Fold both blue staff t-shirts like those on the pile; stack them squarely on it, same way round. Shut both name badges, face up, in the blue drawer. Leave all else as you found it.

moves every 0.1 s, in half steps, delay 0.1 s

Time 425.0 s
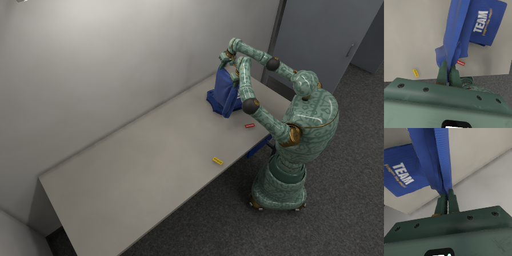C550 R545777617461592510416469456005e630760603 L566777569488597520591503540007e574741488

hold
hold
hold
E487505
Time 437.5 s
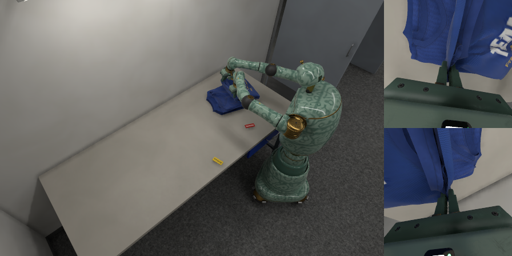C550 R555847665468593516414478454005e642797633 L576848616499599510591497541007e585787539

R477522488504498508500 L477520488
R478520489504498508500 L477520488
R480518490503500510500 L478518489499502502500
R486510495 L488510493
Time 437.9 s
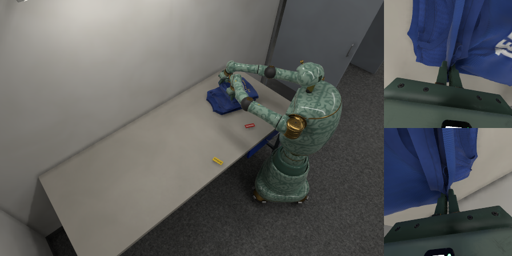C550 R551852662462591518415474453005e640799629 L571852614498600508591498541007e584790538

L497502498
hold
hold
hold
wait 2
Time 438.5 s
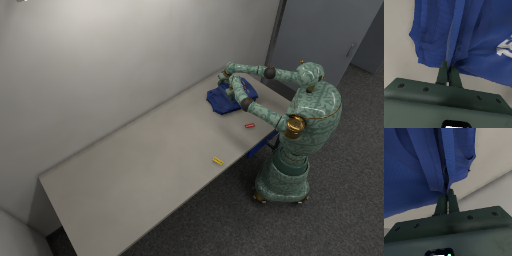C550 R550853662462591518416474453005e639799628 L571853613498600508592499540007e584790538

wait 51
R492500497502498504500 L494500495
R483502493504498508500 L486502492
R480504490504498511500 L484504491
R480504493504498511500 L486504489
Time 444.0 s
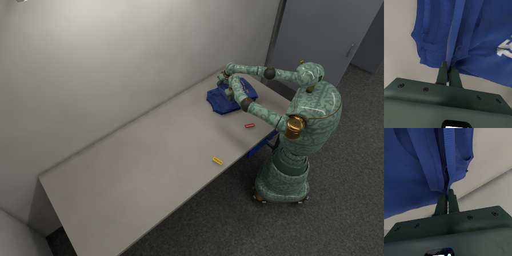C550 R547853661457588520417471452005e639800628 L568853612498600508592499540007e584791537

R481504496503498510500 L486504489
R480502493503498510500 L483504490497500500500
R480502490504498511500 L483504490
R482504494506498509500 L486504492
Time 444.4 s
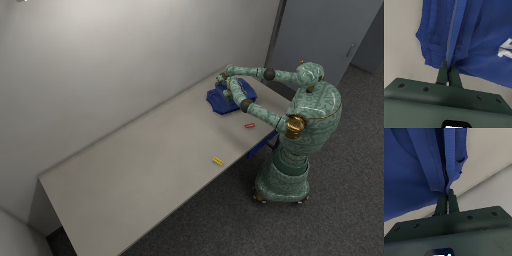C550 R543854660451585521420467450005e639801626 L565855610498600507592499540007e583792536

R488502496 L492502494
hold
hold
hold
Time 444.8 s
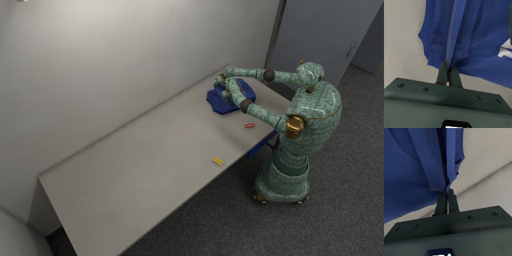C550 R541855659449583522421466449005e637801623 L564855610498600507592499540007e583792536

hold
hold
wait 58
R502498501
R505500504 L503498502 B500502500
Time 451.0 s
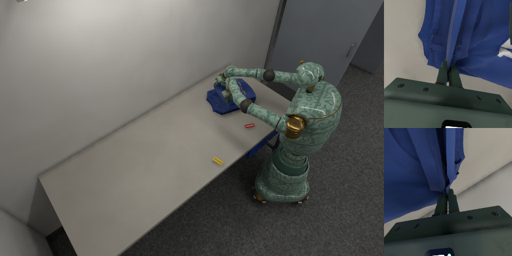C550 R541855659450583522421466449005e637801623 L564855610498600507592499540007e583792536

R508500506 L508498506 B501504500
R510498507 L511498508 B502506500
R512498511 L512498511 B503507501
R516500515 L515500514 B503509501
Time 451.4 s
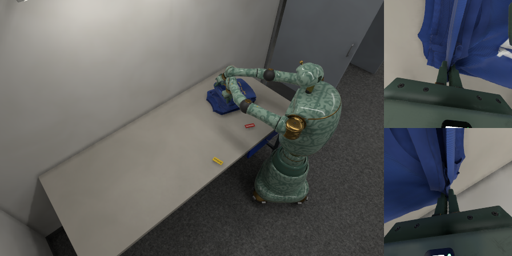C550 R542855660449583522421466449005e639803627 L564855610498600507591499540007e582792536

R520498517 L520500517 B503511501
R521498518499500502500e529502541 L522498517 B503512501
R523498520e529500539 L524498518 B504513501
R526500522 L522498521 B505514501
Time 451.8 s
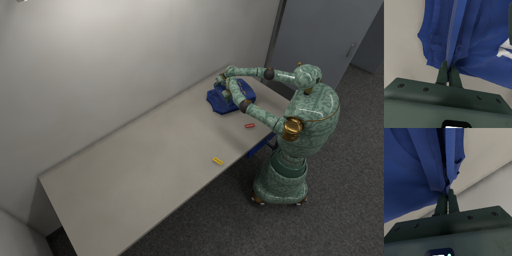C550 R542855660449583522421466449005e640804632 L564855610498600507591499541007e582792536

R528498523 L525498524 B505515501
R528500523 L526500522 B504516501
R528498523 L526500522 B504516501
R526498522500502500500 L526498522502502501500 B504515501
